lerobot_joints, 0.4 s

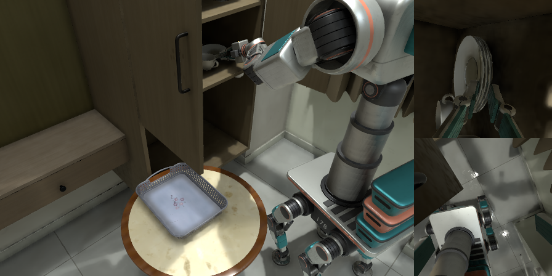R joints 106 51 -87 139 -109 112 -128, 329 -218 1110, 0 0 -100, 0 -100 0, 144. L joints 50 3 -59 50 -4 -57 2, 841 125 875, 89 14 -44, -43 -7 -90, 18. Torso joints 364. Camera -497 954 1588, 68 -37 -63, -48 -88 0
{"right_j1.pos": 106.0, "right_j2.pos": 51.2, "right_j3.pos": -87.5, "right_j4.pos": 139.4, "right_j5.pos": -108.8, "right_j6.pos": 112.4, "right_j7.pos": -128.1, "right_grip.pos": 100, "left_j1.pos": 49.9, "left_j2.pos": 2.9, "left_j3.pos": -59.1, "left_j4.pos": 50.2, "left_j5.pos": -4.0, "left_j6.pos": -57.5, "left_j7.pos": 2.1, "left_grip.pos": 12, "t1.pos": 364.2}

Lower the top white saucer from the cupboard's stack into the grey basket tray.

{"right_j1.pos": 106.0, "right_j2.pos": 51.2, "right_j3.pos": -87.5, "right_j4.pos": 139.4, "right_j5.pos": -108.8, "right_j6.pos": 112.4, "right_j7.pos": -128.1, "right_grip.pos": 100, "left_j1.pos": 49.0, "left_j2.pos": 3.2, "left_j3.pos": -59.1, "left_j4.pos": 51.2, "left_j5.pos": -4.3, "left_j6.pos": -58.0, "left_j7.pos": 2.5, "left_grip.pos": 12, "t1.pos": 364.1}
